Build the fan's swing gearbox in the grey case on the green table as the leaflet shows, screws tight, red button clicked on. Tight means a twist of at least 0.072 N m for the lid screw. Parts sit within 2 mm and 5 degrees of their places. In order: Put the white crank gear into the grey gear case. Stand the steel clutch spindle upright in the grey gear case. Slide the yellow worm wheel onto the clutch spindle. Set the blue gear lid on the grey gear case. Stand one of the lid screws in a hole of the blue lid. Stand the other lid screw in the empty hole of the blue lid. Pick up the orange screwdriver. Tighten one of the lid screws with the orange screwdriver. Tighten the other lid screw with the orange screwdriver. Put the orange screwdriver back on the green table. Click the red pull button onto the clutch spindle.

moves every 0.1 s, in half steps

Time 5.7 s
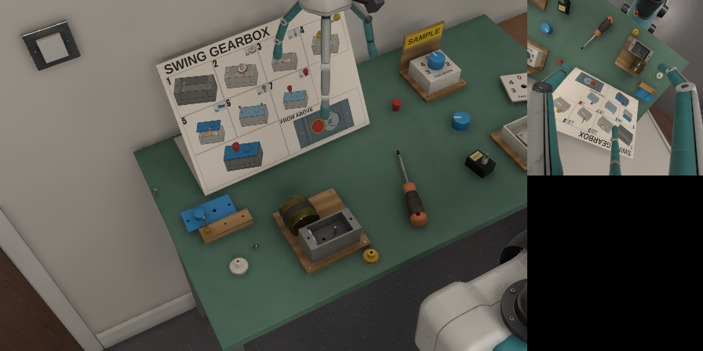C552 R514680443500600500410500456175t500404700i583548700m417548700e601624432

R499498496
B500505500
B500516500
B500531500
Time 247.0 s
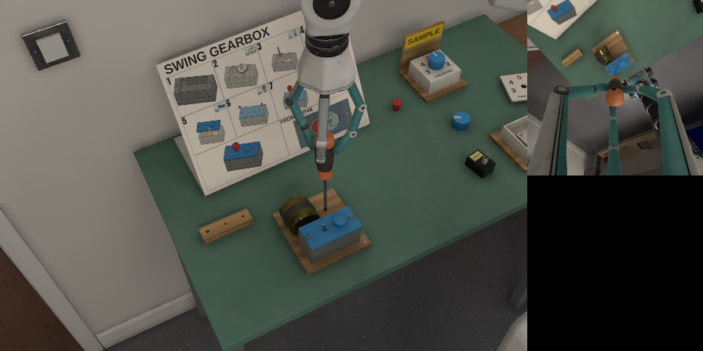C552 R513690409500599489585494448025t500479698i514513698m485505698e599633426

R562498553481356497500t500529489i476470485m530487487e525494503
R562498555483354494500i472471484m528485487e512462497
R562496553484354491500i469471483m527483487e505434491
R563496551486354486500i468472482e497422486
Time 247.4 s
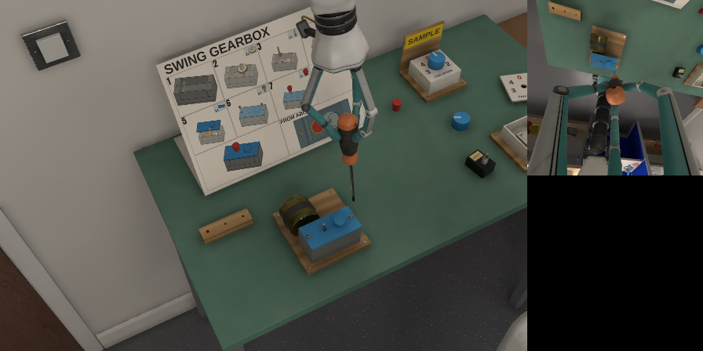C552 R524690418514598485596490525024t500479698i518511699m488506698e602629426

R562496549490354485500m526483487e495416483
R563498546493354481500e498416479
R565496545497354482500e512426482
R567498545501354480500e530444488
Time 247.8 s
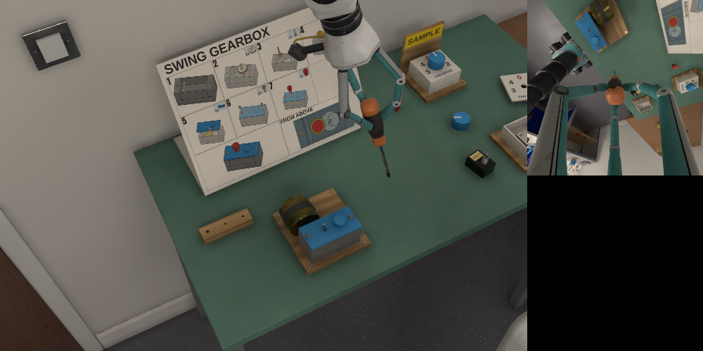C552 R535690427530595501547484587024t500479698i517511699m488506698e601616423

R571498545503356481500e554456494
R572500543507356480500
R572502541511356483500
R568506536514356486500
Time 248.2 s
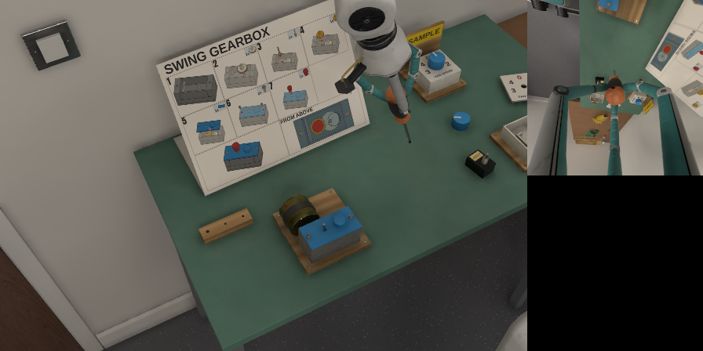C552 R547690436527592529469479593024t500479698i518511699m488506698e612610422

R564512531515360490500
R554516524516374492500e645506491
R544520519515394494500
R534530517511424496500
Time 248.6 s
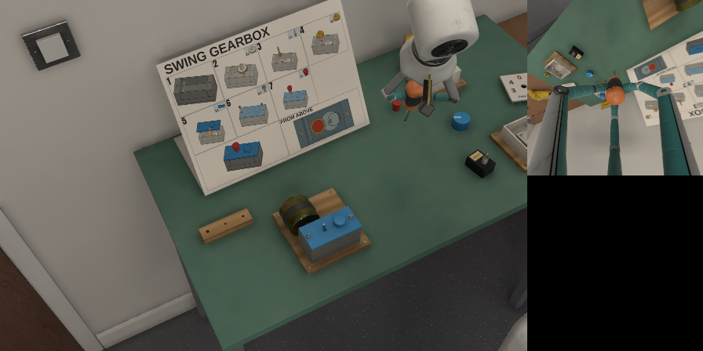C552 R554693442503588548418475551024t500479698i518511699m488506698e634610421

R530544516506454498500
R524560517502476499500
R518572512
R511580506
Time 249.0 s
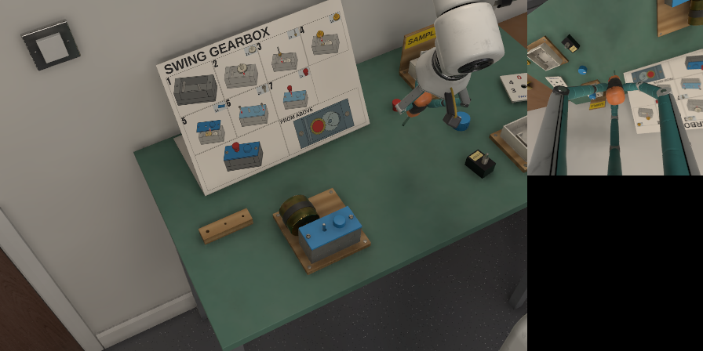C552 R557703445497587549411475538024t500479698i518511699m488506698e644615421

R504584500
R501586497i468473483
R500586496
R500580496
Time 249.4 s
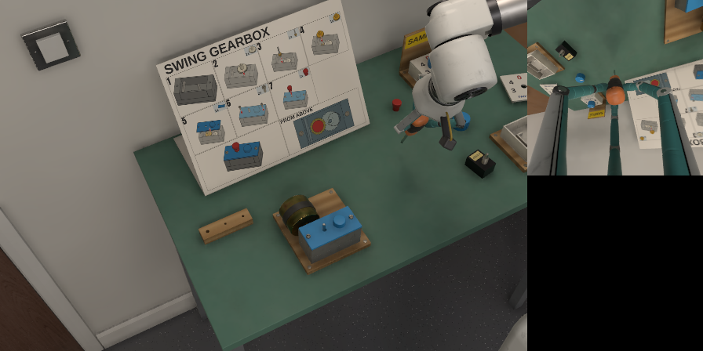C552 R558717446497587549411475538024t500479698i517512699m488506698e642622423

R499570496
R499548496
hold
hold
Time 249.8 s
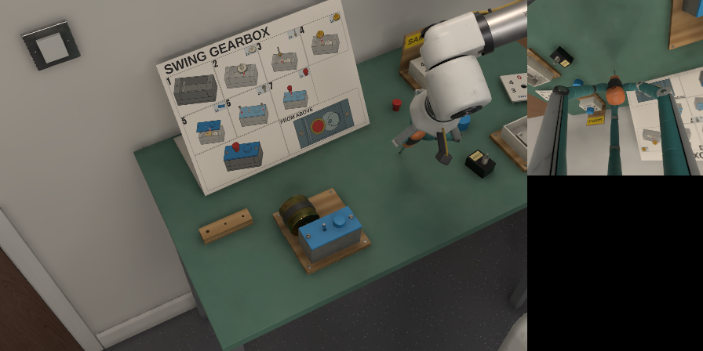C552 R558725446497587549411475538024t500479698i517512699m488506698e641627425

hold
hold
R501514480504500500500t500525492i471476485m522485490
R502532461506498500500t500520494i477479489m516488493
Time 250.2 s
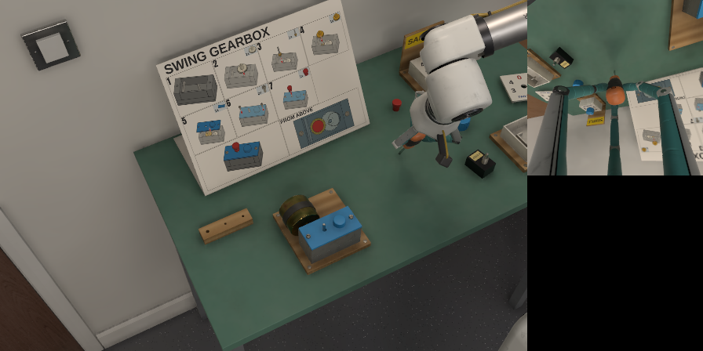C552 R558726445496586550411475537024t500479698i517512699m487506698e640627425

R503550443511498500500t500517495i482482491m511491495
R504558434511498500500t500515496i485484493m507494497
R505570429511500500500t500513497i487486494m504496499
R505578431508500499500t500512497i488487494m502498500
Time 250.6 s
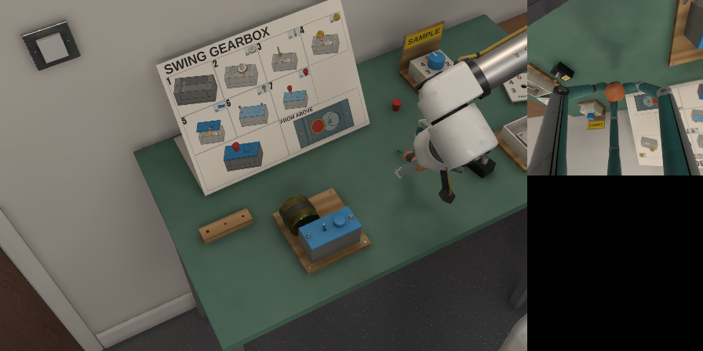C552 R559736435496583555411472535026t500477699i518511699m486505697e634633427

R503584437506500500500t500511497i489488495m502499500
R502584445504500500500i490489496
R503582458t500511497i491490496m502499500
R501576470t500510497i491491496
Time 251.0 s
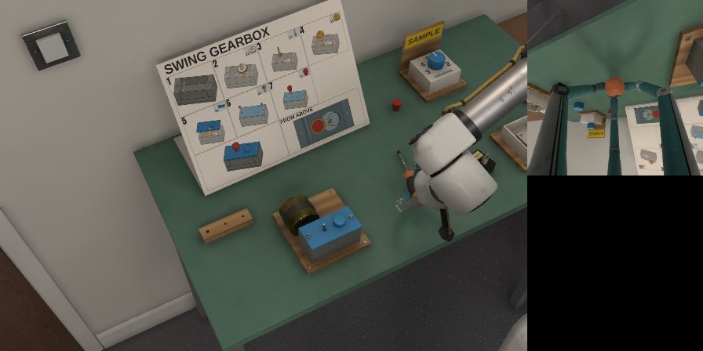C552 R559750427496582558411471534029t500477699i519511699m484507697e626643428

R501568480
R499558487i490492496
R500540494i490493496m506496499
hold
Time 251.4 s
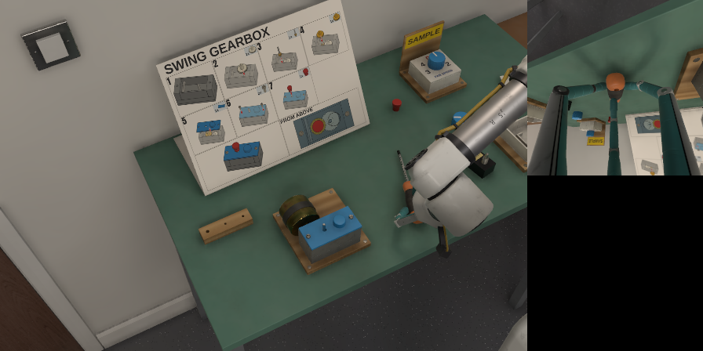C552 R560758426496581558411471534031t500477699i520512699m482507697e622650428

Rt500510498m507497500
Rt500509498m507498500
hold
hold
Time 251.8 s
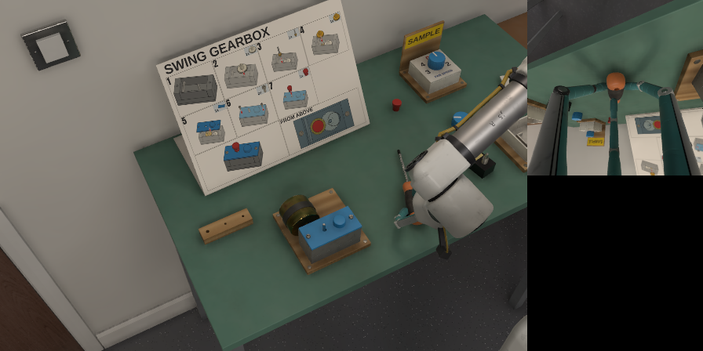C552 R560759426496581558411471534031t500478699i520513699m482507698e622650428

Rt500504499i494495498m504499500
Rt500500501i499500500m500500501
Rt500499500i501500500m499500500
Rt500498500i501501500m498501501
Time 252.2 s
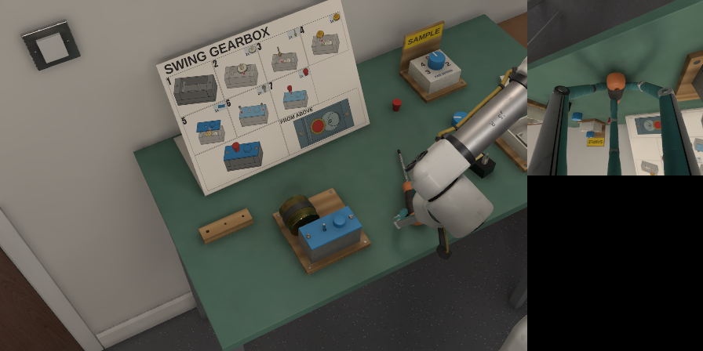C552 R560759425496581558411471534033t500476699i521514700m481508697e622650428

Rt500498499i502500499m497501500
Rt500497500i503501500m497501501
Rt500492500i508503500m491506501
Rt500492500m489509501
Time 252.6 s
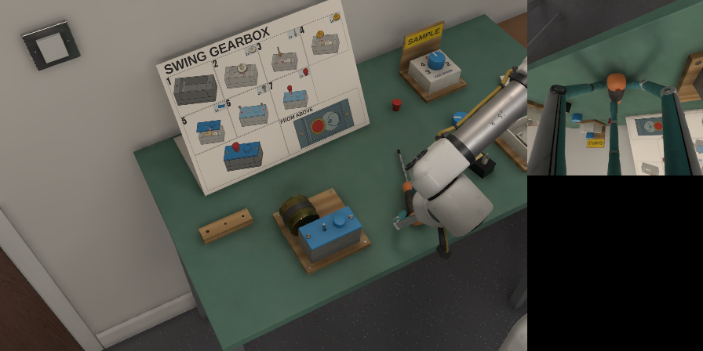C552 R560759426496582557411471534046t500470699i526516700m475512698e622651428

Rt500494500m491508501
Rm497503501
Ri501500500m501500501
hold
R499496496
hold
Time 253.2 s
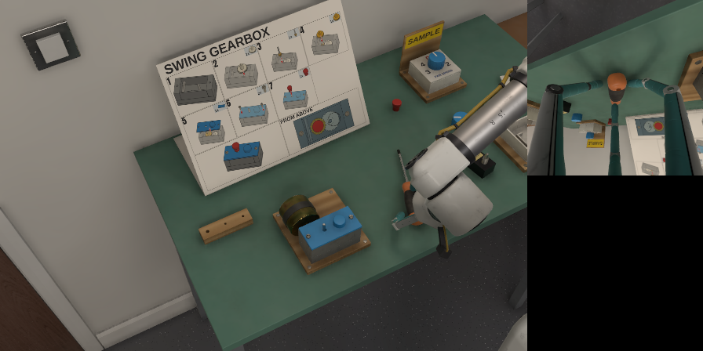C552 R560759426496582557411471535055t500466699i530517700m470517700e623650428

R499480496
R499458498
R498440507500506500500
R498438522496514500500
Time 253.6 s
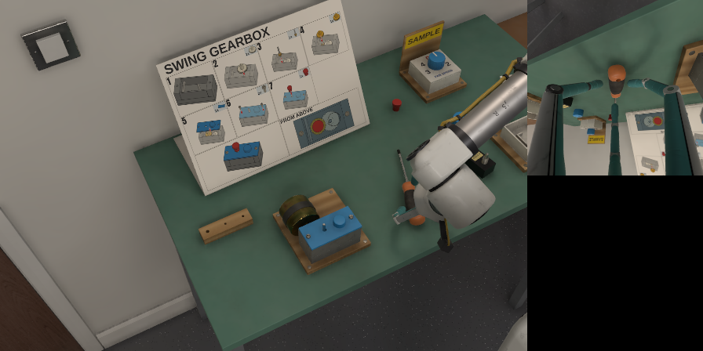C552 R560753426496582557411471536055t500466699i530517700m470517700e624647428

R495448553489532500500
R494466590478554500500
R492482623471574503500
R492490645467586509500
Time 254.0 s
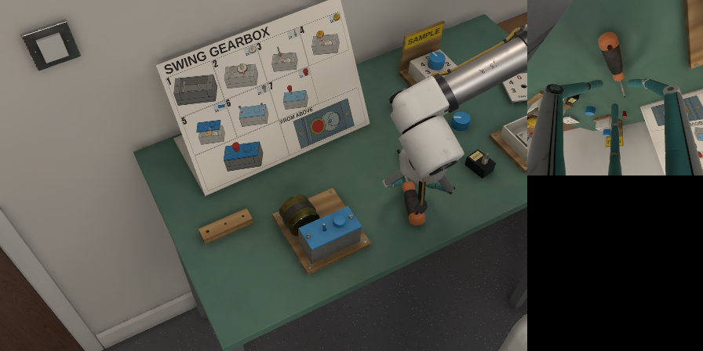C552 R560748440512588546426477563055t500466699i530517700m470517700e627643428

R495492657466594513500
R497492662467596519500
R500492665471598524500
R503494666474598527500
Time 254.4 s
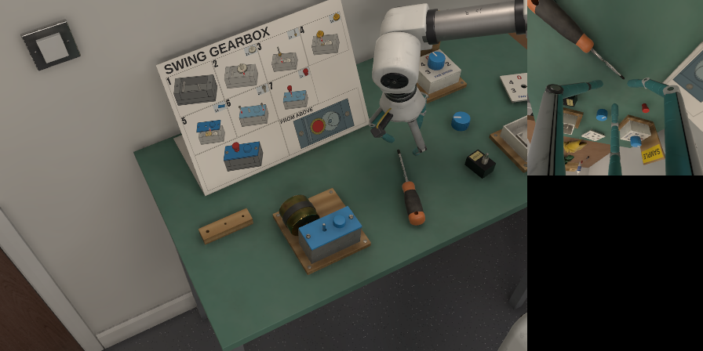C552 R560748465521596519472487595055t500466699i530517700m470517700e626647428

R506494663479596530500
R508496658485594532500
R509498645489588532500
R510500625495578530500
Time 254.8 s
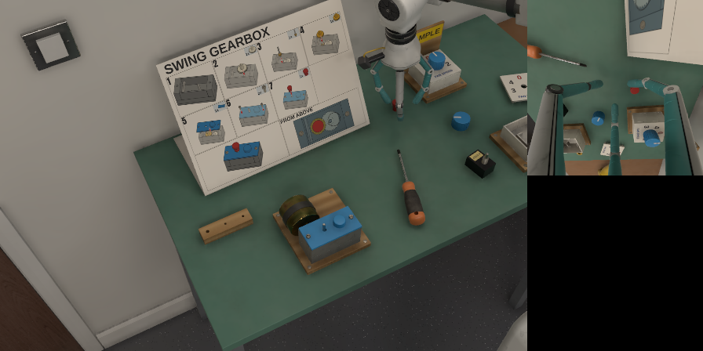C552 R560748489509600500524498597055t500466699i530517700m470517700e617654428

R509508595499562524500
R505522558501540514500
R503528529
R499524509
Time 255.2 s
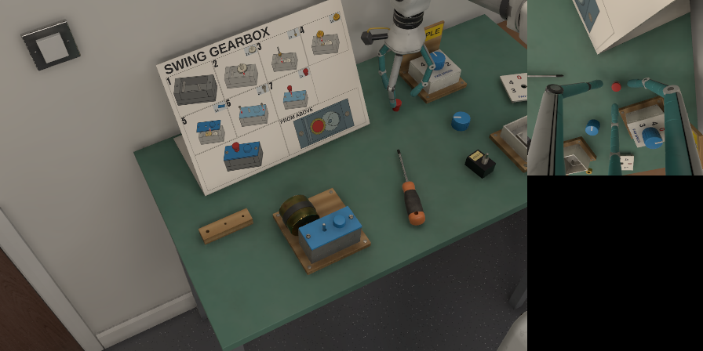C552 R560752499501600498545502589055t500466699i530517700m470517700e608659426

R501512502
hold
hold
hold
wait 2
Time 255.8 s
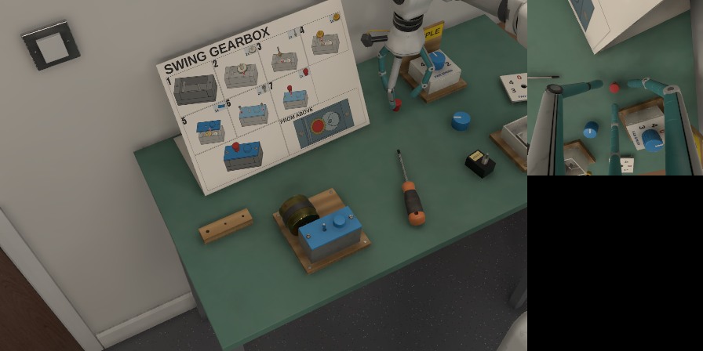C552 R560753499501600499545501589055t500466699i530517700m470517700e607661426

hold
hold
R502496493
hold
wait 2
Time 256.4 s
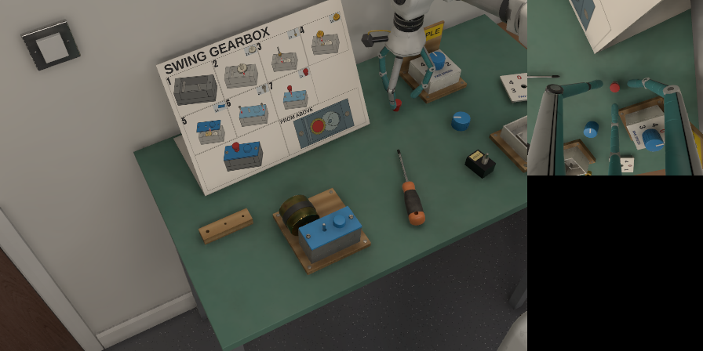C552 R561753499501600499545501589055t500466699i530517700m470517700e608660426

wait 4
R498506494503500501500t500505501i496497500m505498500
R498516494t500509501
R500526494503500501500t500504500i495497500m505498500
R500528494t500504500i495498500m505497500
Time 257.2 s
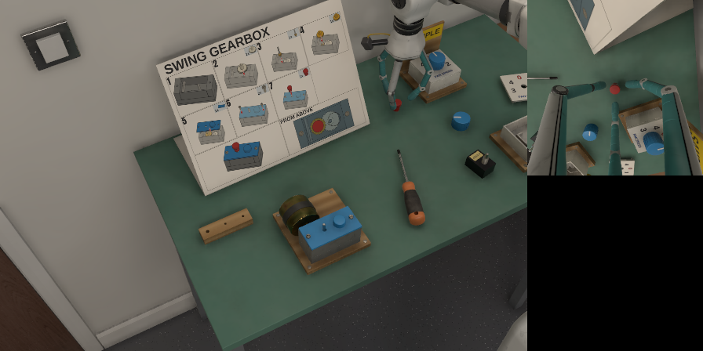C552 R560756499500600500545500589044t500473700i526514700m475515700e608662426

R500520494i499500500m501499500
Rt500508498i494497498m506496498
Rt500501500i498499500m502499500
Rt500505498i493496498m507496498
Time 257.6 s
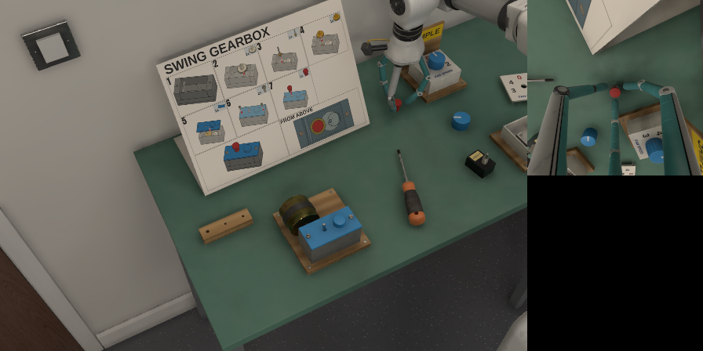C552 R560758499500600500545500589033t500478699i520512698m480512699e608663425

Rt500497501i501500501m499501501
hold
Rt500500501i500500501m500500501
Rt500508500i494496500m507496500
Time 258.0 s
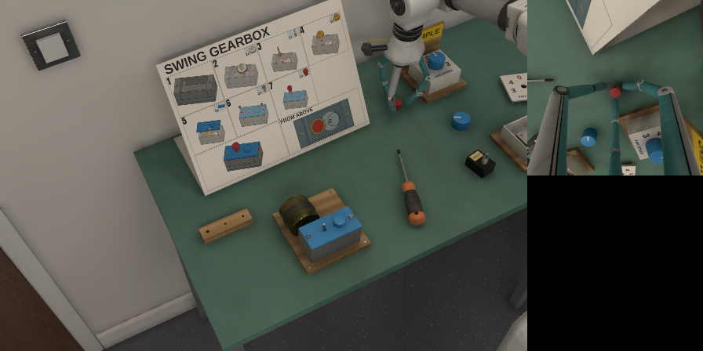C552 R560759499500600500545500589034t500476699i520512699m480512699e608663425

Rt500502500i498499500m502498500
Rt500508498i489494497m510494497
Rt500503500i498499500m502499500
Ri497499501m503498501
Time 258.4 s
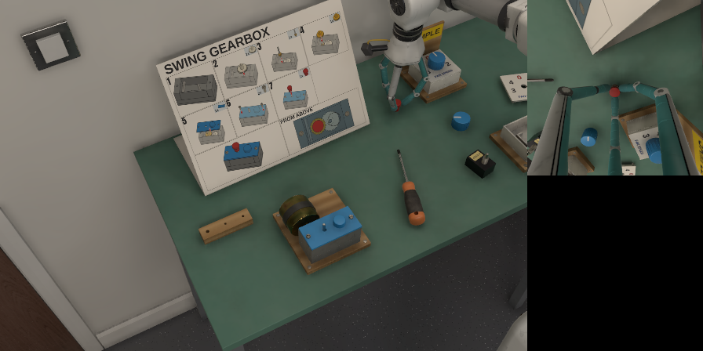C552 R560759499500600500545500589018t500484699i513508698m487508698e608663425

Rt500502499i496498499m504498499
Rt500510496i485491494m515491494
Rt500517493i477486489m523486489
Rt500518493i477486489m523487489
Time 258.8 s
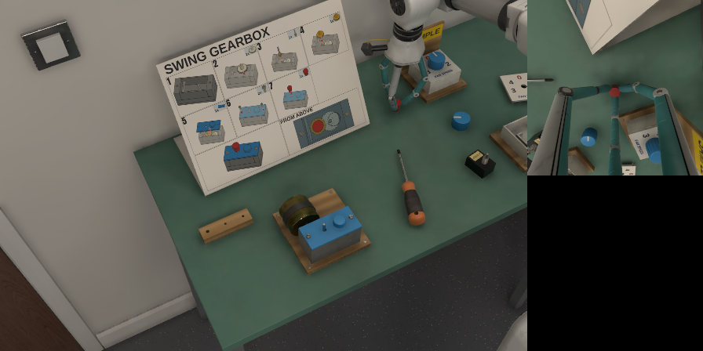C552 R560759499500600500545500589015t500485698i512507698m488507698e608663425

Rt500517494i478487490
hold
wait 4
R499492496
R497468493
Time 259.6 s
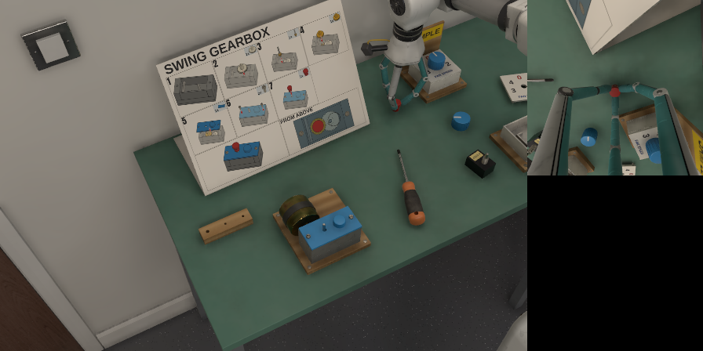C552 R560759499500600500545500589015t500486698i512507698m489507698e608663425

R493442483
R481424458
R466420430
R448434394
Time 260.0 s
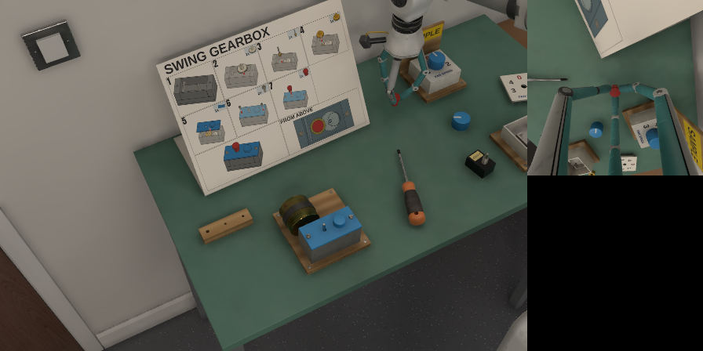C552 R558749494500600500545500589015t500486698i512507698m489507698e615657427

R434450369
R425462353
R423468348
R422470346
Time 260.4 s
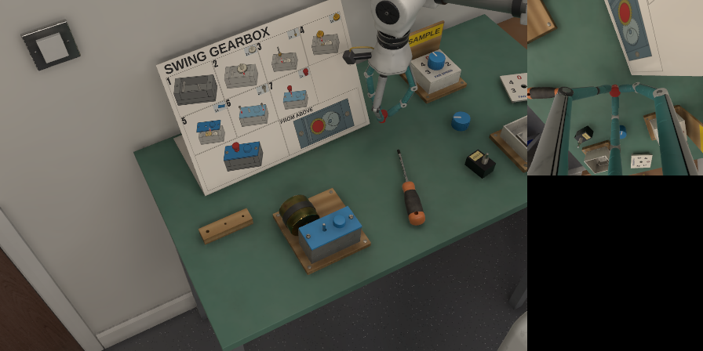C552 R547742473500600501545499589015t500486698i512507698m489507698e622652428

R422470346
R422470346
R421470346
R421470346t500515495i478486489m522486489
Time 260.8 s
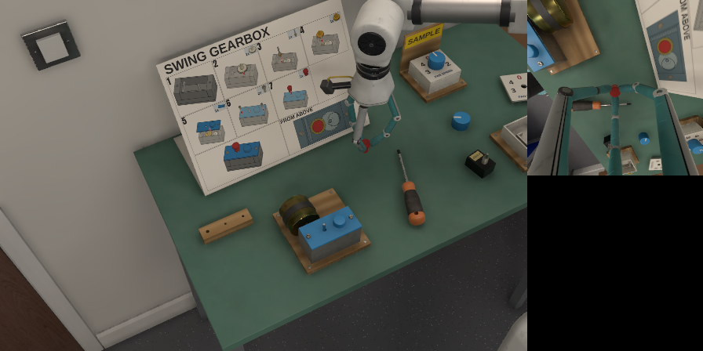C552 R534738449500600501545499589015t500486698i512507698m489507698e619650428

R421470346
R421470346
R423472348498500501500e427488494
R425474353
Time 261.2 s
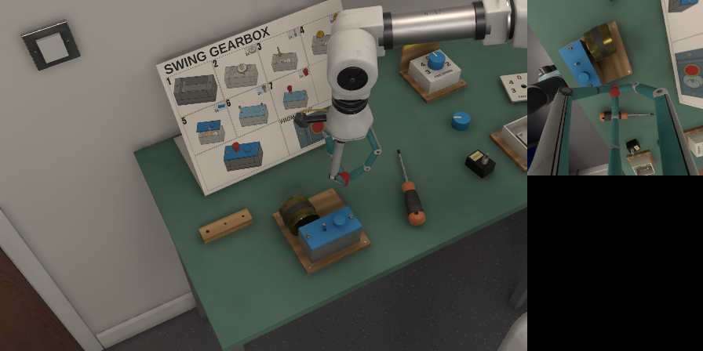C552 R521733425500600501545500589015t500485698i512507698m489506698e609648428

R432478365
R450496399
R469516437
R486524469
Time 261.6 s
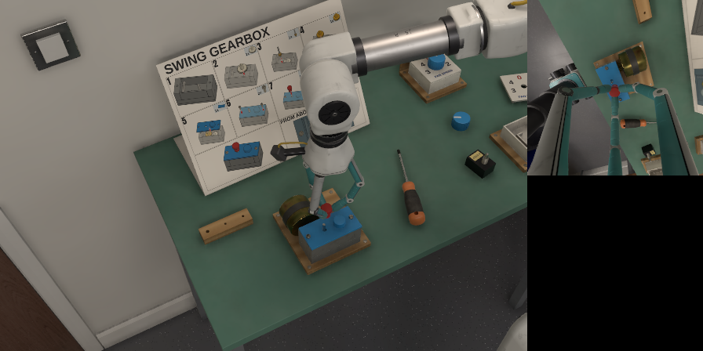C552 R512732407500600500545500589015t500485698i512507698m489506698e599648426

R494520485
hold
hold
hold
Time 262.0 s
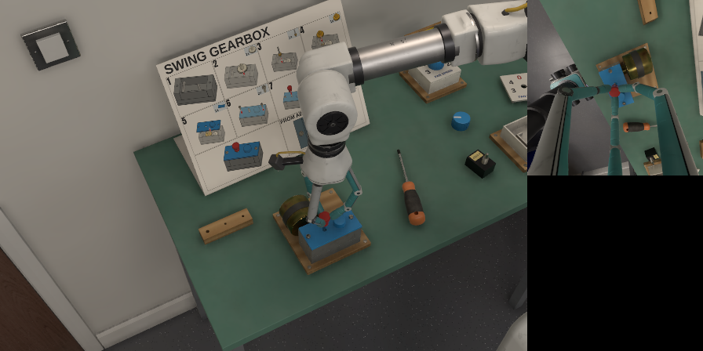C552 R512735405500600500545500589015t500485698i512507698m489506698e598649426

hold
hold
hold
R499500498
R497500499
hold
hold
R499498498
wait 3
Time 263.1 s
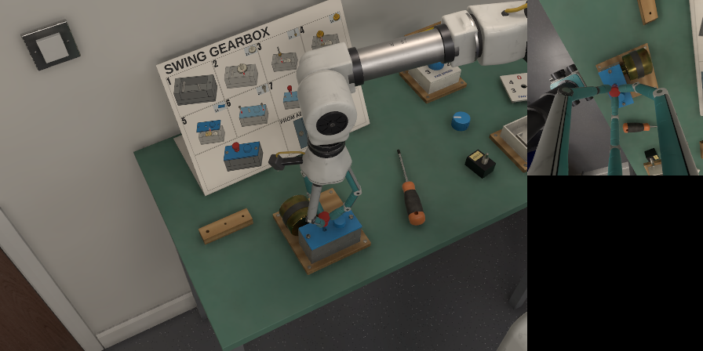C552 R512735406500600500545500589015t500485698i512507698m489506698e598650426

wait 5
R497502499500500496500
R496506500501500491500
R496512500
R497516499
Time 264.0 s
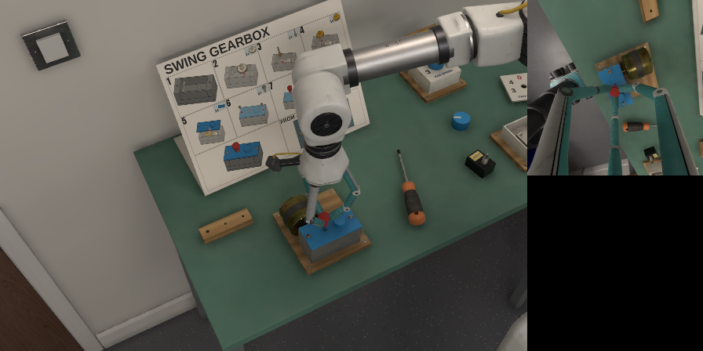C552 R511736406503600500545499589015t500485698i512507698m489506698e595650425

R499518498
R499518496
R499516496
R499514496
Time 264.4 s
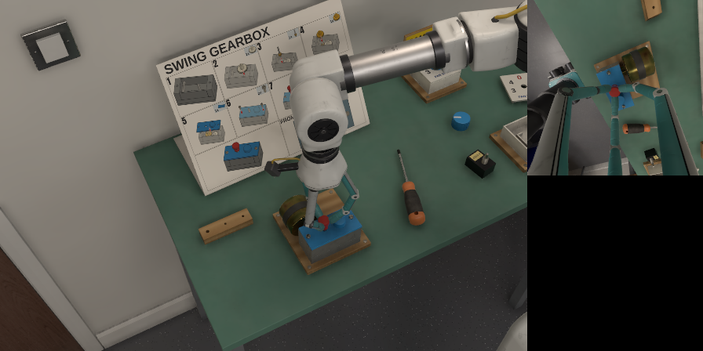C552 R511739406503600500545499589015t500485698i512507698m489506698e594651425

R499512496
R499512498
R499512498
Ri479486490m523487489
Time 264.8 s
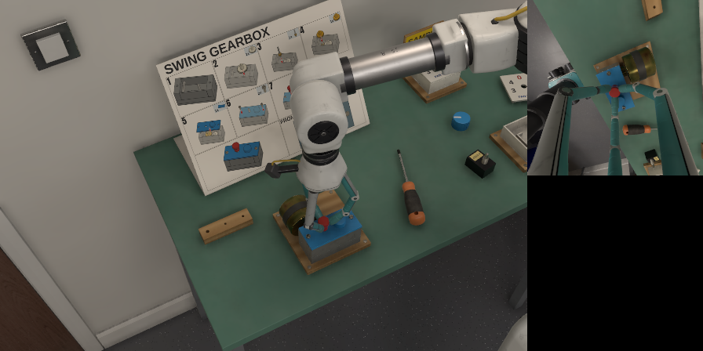C552 R511740406503600500545499589015t500485698i511507697m488507698e594652425

R499506498
R499500498
R499496498
R499492498
R501490497
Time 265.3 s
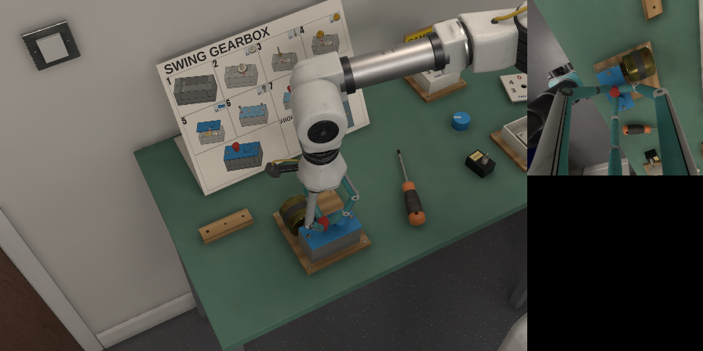C552 R511740406503600500545499589015t500485698i512507698m489506698e594652425

R500488496
hold
R499492496
hold
